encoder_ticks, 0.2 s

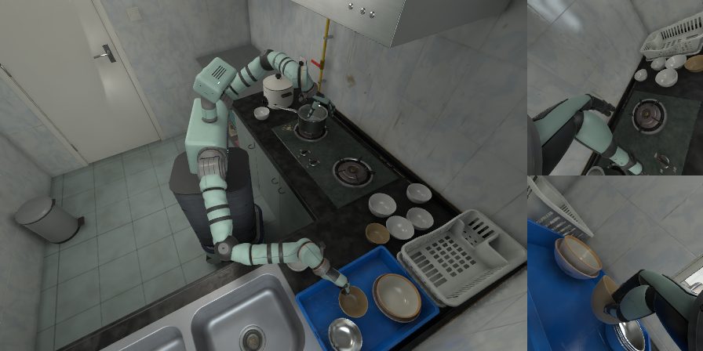R joints 12 66 6 85 35 -61 71, 520 -658 109, 29 -28 -91, 66 -63 40, 0, tips 13 34 104, 15 45 105, 5 42 106. L joints 128 38 -79 83 119 -104 105, 530 -25 402, 0 0 -100, -100 0 0, 81, tips 13 10 103, 18 -89 104, 3 -90 105. Torso joints 225. Base. Camera 270 -892 1061, 0 64 -77, 100 -5 -5
2180,2793,2114,3019,2449,1353,2857,0,13,34,104,15,45,105,5,42,106,3504,2483,1147,2988,3401,867,3248,81,13,10,103,18,-89,104,3,-90,105,225,0,0,2048

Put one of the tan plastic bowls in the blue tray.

2179,2794,2115,3020,2448,1353,2858,0,12,51,97,17,33,100,4,35,102,3504,2482,1147,2988,3401,867,3248,81,13,10,103,18,-89,104,3,-90,105,225,0,0,2048
